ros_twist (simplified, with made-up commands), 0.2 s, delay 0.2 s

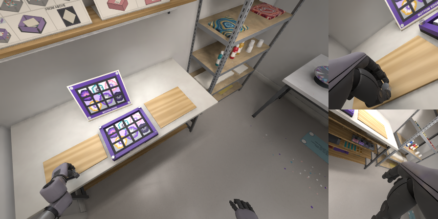R 213 -318 181, 0 -16 -99, 98 18 -3, 96, tips 15 -12 123, 26 105 124, 5 106 125, -16 106 122, -40 102 103. L 238 561 85, 5 3 -100, -62 -78 -5, 12, tips 14 -32 124, 22 -60 126, 5 -58 124, -12 -43 56, -28 -40 51. Base. Camera 228 14 956, 52 11 -85, 21 -98 0

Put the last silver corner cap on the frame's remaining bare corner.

right_twist: {linear: {x: 0.000, y: 0.000, z: 0.000}, angular: {x: 0.00, y: 0.00, z: 0.00}}
right_gripper: {position: 0.096}
right_thumb: {thumb_x: 0.000, thumb_y: 0.000, thumb_z: 0.000}
right_index: {index_x: 0.000, index_y: 0.000, index_z: 0.000}
right_middle: {middle_x: 0.000, middle_y: 0.000, middle_z: 0.000}
right_ring: {ring_x: 0.000, ring_y: 0.000, ring_z: 0.000}
right_little: {little_x: 0.000, little_y: 0.000, little_z: 0.000}
left_twist: {linear: {x: 0.176, y: -0.205, z: -0.001}, angular: {x: 0.02, y: 0.01, z: -0.86}}
left_gripper: {position: 0.000}
left_thumb: {thumb_x: 0.000, thumb_y: 0.000, thumb_z: 0.000}
left_index: {index_x: 0.000, index_y: 0.000, index_z: 0.000}
left_middle: {middle_x: 0.000, middle_y: -0.006, middle_z: 0.002}
left_ring: {ring_x: 0.000, ring_y: 0.000, ring_z: 0.000}
left_little: {little_x: 0.000, little_y: 0.000, little_z: 0.000}
cmd_vel: {linear: {x: 0.000, y: 0.000}, angular: {z: 0.00}}
